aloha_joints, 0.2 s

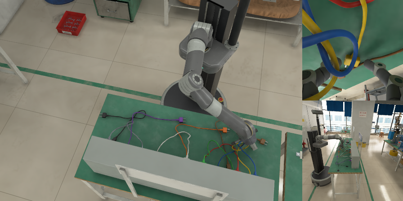R joints -21 81 58 89 -71 54 -166, 267 557 814, -33 17 -93, -46 -89 1, 47, tips 0 -36 176, 30 124 157, 0 35 178, -30 125 157. Torso joints 844. Base. Camera 1091 554 2471, -35 -35 -87, -64 77 -5
[-0.373, 1.417, 1.016, 1.550, -1.233, 0.944, -2.897, 0.31, 0.000, -0.036, 0.176, 0.030, 0.124, 0.157, 0.000, 0.035, 0.178, -0.030, 0.125, 0.157, 0.844, 0.000, 0.000, 0.000]

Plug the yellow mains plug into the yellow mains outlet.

[-0.375, 1.440, 1.011, 1.538, -1.230, 0.931, -2.899, 0.31, 0.000, -0.036, 0.176, 0.030, 0.124, 0.157, 0.000, 0.034, 0.178, -0.030, 0.125, 0.156, 0.844, 0.000, 0.000, 0.000]
